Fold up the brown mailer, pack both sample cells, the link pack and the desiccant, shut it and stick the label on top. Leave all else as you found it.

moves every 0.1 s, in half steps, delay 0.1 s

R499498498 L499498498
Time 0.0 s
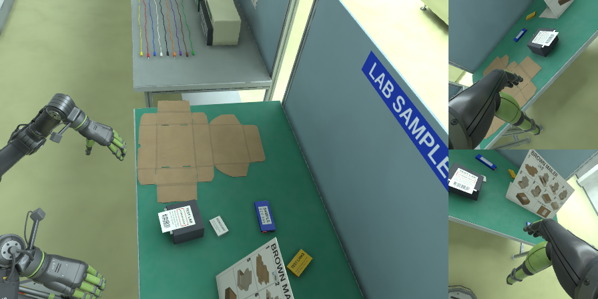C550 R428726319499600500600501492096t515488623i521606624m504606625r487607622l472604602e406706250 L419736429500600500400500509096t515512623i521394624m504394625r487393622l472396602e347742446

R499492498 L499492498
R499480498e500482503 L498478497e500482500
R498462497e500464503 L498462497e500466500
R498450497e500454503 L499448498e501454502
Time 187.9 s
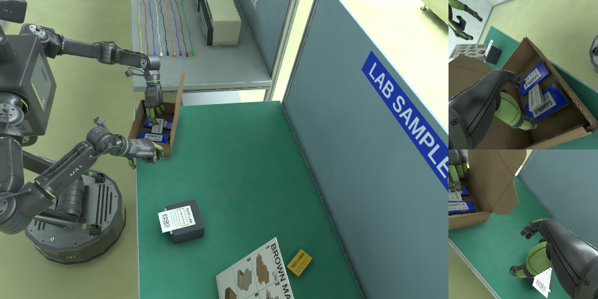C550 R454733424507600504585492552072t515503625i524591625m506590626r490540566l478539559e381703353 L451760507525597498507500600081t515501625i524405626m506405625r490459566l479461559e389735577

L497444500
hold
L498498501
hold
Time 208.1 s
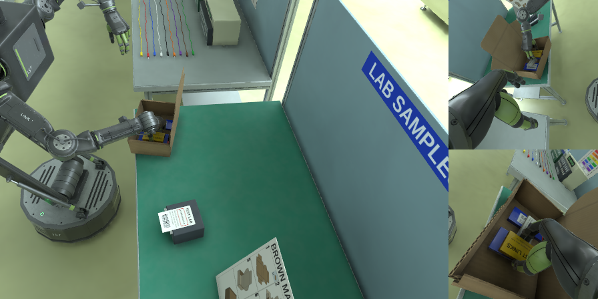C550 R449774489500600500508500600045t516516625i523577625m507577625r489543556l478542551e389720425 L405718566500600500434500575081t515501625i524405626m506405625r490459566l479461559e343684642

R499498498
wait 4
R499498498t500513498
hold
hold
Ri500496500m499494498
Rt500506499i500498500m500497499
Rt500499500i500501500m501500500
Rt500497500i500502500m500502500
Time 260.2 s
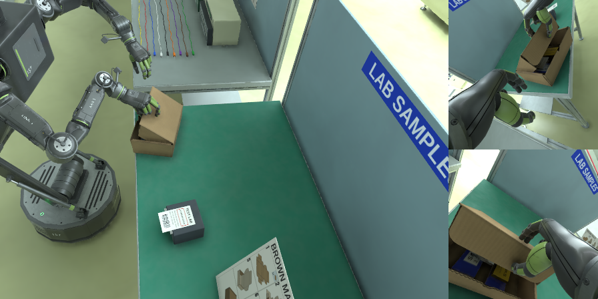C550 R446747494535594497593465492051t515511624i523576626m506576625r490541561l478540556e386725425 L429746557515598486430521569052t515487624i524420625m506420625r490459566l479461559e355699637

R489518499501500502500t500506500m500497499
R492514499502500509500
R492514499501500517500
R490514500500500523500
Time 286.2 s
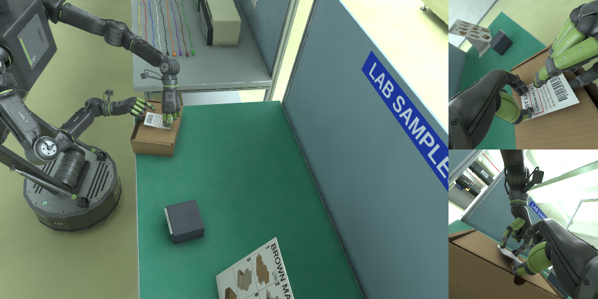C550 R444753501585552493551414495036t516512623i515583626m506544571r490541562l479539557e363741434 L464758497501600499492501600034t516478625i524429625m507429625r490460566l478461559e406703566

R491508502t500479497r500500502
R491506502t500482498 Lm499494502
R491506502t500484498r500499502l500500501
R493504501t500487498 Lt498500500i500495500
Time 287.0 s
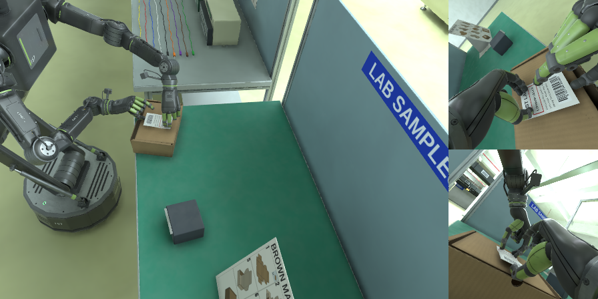C550 R443752501585552493552415495043t516506622i515584626m506544574r490540566l478540559e363741433 L464758497501600499491501600036t515478624i524426625m506428625r490460566l478461559e406703566

Rt501490499 Li500499500
Rt499490499 Li500500501
Rt501490499 Lt499499500i500499500m500497501
Rt499491499 Lt500494499i499502500m500501500r500500499
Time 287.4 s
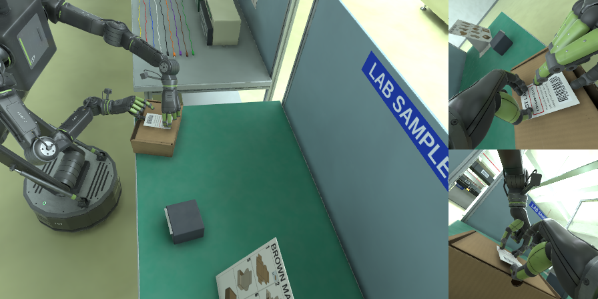C550 R443752501585552493552415495043t517506622i515584626m506544575r490540566l478540559e363741433 L464758497501600499491501600036t515478624i524426625m506428625r490460566l478461559e406703566

Rt501490499 Lt500489498i499505499m500504499r500500497l501500497
Rt500491499 Lt501488498i499506499m500505499
Rt502490499 Lt501487498m500505499r500500497
Rt501491499 Lt501492499r500500497l501500498
Rt503490499 Lt500499500i500504500m500499500l500500498
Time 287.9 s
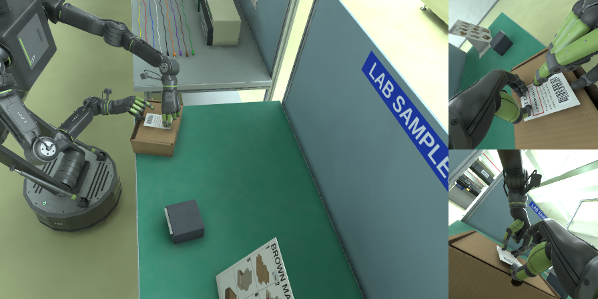C550 R443752501585552493552415495043t517506622i515584626m506544575r490540566l478540559e363741433 L464759496501600499491501600025t516471623i523428625m506433624r490460562l479461557e406703566

Rt501491499 Lt499503501m500497501r500500497l500500498
Rt503490499 Lt499505501i500502500r499499498l500499498
Rt501491499 Lt499505501m500498501l500499499
Rt503491499 Lt499506501m500497501r500499501l500499501
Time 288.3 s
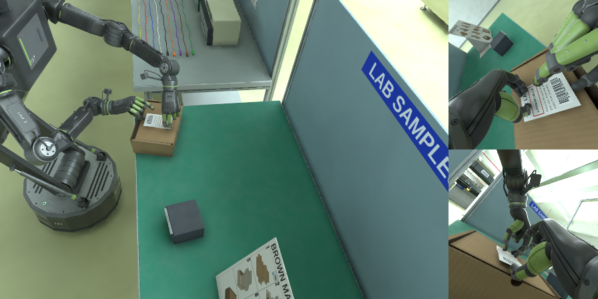C550 R443752501585552493552415495043t518506622i515584626m506544575r490540566l478540559e363741433 L464759496500600498491502600024t516469623i523429625m506432624r490459559l479460554e406703566

Rt501492499 Li500501501r500500502l500500502
Rt500491499 Lt499506501r500500503
Rt502492499 Li500500501l500501502
Rt502490500 Lt499506501r500500502
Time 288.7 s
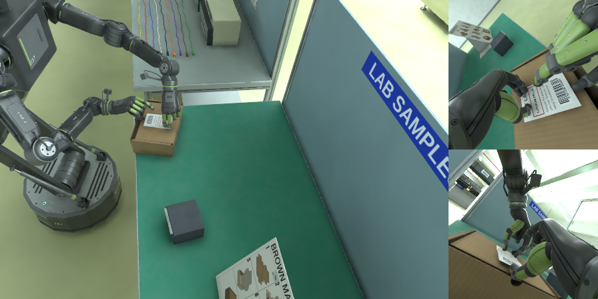C550 R443752501585552493552415495043t518506621i515584626m506544575r490540566l478540559e363741433 L464759496501600498491502600026t516471623i523429625m506431624r490459561l478460555e406703566

Rt501491499 Lr500500502l501501502
Rt500491499
Rt502490499
Rt500491499 Lr500500501
Rt502491500
hold
Rt501492499
R488500502 Ll500500501
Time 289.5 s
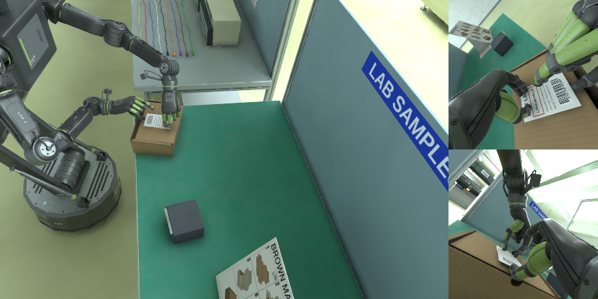C550 R443752501585552493552415495043t518506622i515584626m506544575r490540566l478540559e363741433 L464759496501600498491502600026t516472623i523429625m506431624r490459564l479461558e406704566

R473490501t502492499
R466478489497496505500
R469468471496490514500t499502502
R476462448493480523500t497510503e486434412
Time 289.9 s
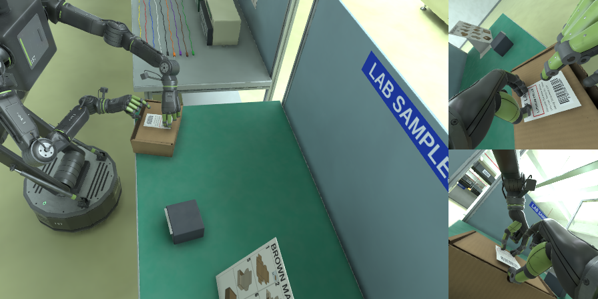C550 R438750500584554494554416497050t520499621i515584626m506544575r490540566l478540559e361740431 L464759496500600498491502600027t516472623i523429625m506431624r490459564l479461559e406704566

R482458430488470533500t496506503i500501500e479398384
R489460416487466538500t497508502i500494500m500500499r500500499e464372378
R492462409487464541500t498503501i500501500r499500500e445358390
R493470411488466540500t499502500e436364413
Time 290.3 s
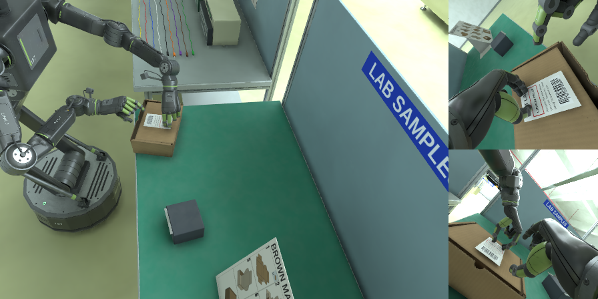C550 R434742486570571504570430515043t516506624i515583626m506544574r490540566l478540559e356721409 L464759496500600498491502600027t516472623i523429625m506431624r490459564l479461559e406704566

R498476417490470536500t500499500i500505500r500500501e439384439
R500482423492474532500t500497500i500505500m500500501e448404460
R502482435493478526500t500497500e463422476
R500486446495482522500
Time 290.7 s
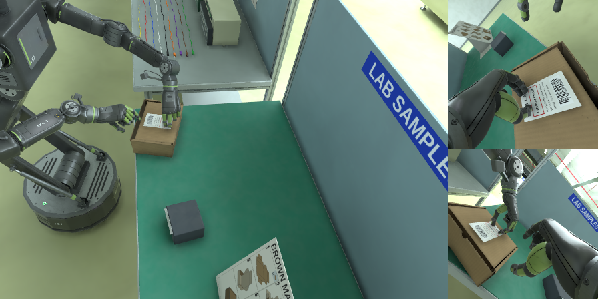C550 R432738468547587511580452537043t515507625i515586626m506544574r490540566l478540559e344696395 L464759496500600498491502600027t516472623i523429625m506431624r490459564l479461559e405703566

R501488453495484519500
R502490455495484519500t500497500i500502500
R503490452495484519500
R501490450493482521500
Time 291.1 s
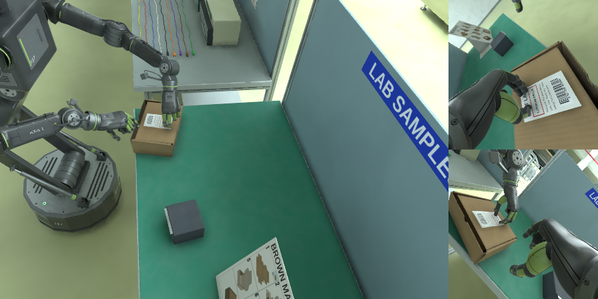C550 R432736457532594512580466549047t515505625i515589626m506544575r490540566l478540559e339687393 L464759496501600498491502600027t516472623i523429625m506431624r490459564l479461559e406704567

R501490450493480521500
R499490454493480521500
R499492473497486515500
hold
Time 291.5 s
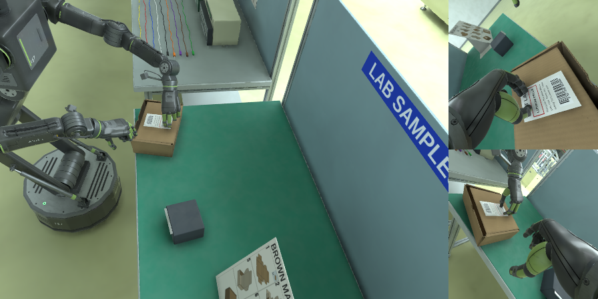C550 R431734446516598511577480561049t515503625i515590626m506544575r490540566l478540559e339684393 L464759496501600498491502600027t516472623i523429625m506431624r490459564l479461559e406704567

hold
hold
R500498503
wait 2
R501498504
hold
